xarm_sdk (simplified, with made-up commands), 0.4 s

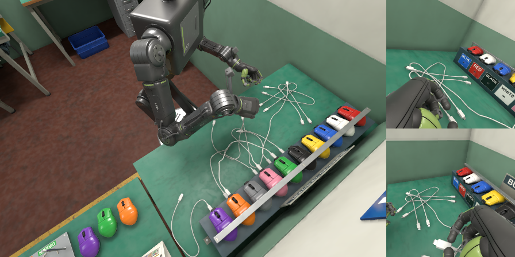R 401 -148 214, -17 48 -86, 95 32 -1, 2, tips 18 33 107, 20 56 109, 7 45 63, -10 43 55, -22 42 51. L 401 72 95, 50 -72 -47, -82 -57 0, 10, tips 17 -29 106, 17 -65 108, 6 -43 74, -10 -40 66, -21 -39 59. Base. Camera 427 -638 855, -24 42 -87, 91 41 -5
right.set_servo_cartesian([401.2, -148.3, 213.9, -179.2, -30.5, 108.1])
right.set_gripper_position(21)
right.move_thumb(18.4, 33.2, 106.7)
right.move_index(20.0, 56.1, 109.0)
right.move_middle(6.6, 45.0, 62.5)
right.move_ring(-10.4, 42.7, 55.5)
right.move_little(-22.0, 42.1, 50.7)
left.set_servo_cartesian([401.4, 72.0, 95.4, 179.7, -61.8, -55.0])
left.set_gripper_position(86)
left.move_thumb(17.5, -29.4, 106.4)
left.move_index(17.4, -64.9, 108.0)
left.move_middle(6.3, -43.4, 74.0)
left.move_ring(-9.8, -40.2, 66.2)
left.move_little(-21.4, -39.0, 59.4)
base.move(0.0, 0.0, 0.0)

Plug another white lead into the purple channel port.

right.set_servo_cartesian([400.9, -148.4, 214.0, -179.4, -30.5, 108.2])
right.set_gripper_position(2)
right.move_thumb(19.4, 37.2, 103.7)
right.move_index(20.5, 48.6, 104.3)
right.move_middle(6.6, 44.8, 62.7)
right.move_ring(-10.6, 43.0, 55.2)
right.move_little(-21.6, 42.0, 50.7)
left.set_servo_cartesian([401.7, 72.0, 95.4, 179.9, -61.8, -55.1])
left.set_gripper_position(87)
left.move_thumb(17.4, -28.6, 106.5)
left.move_index(17.5, -65.2, 107.8)
left.move_middle(6.3, -43.6, 74.0)
left.move_ring(-9.8, -40.2, 65.9)
left.move_little(-20.8, -39.3, 58.8)
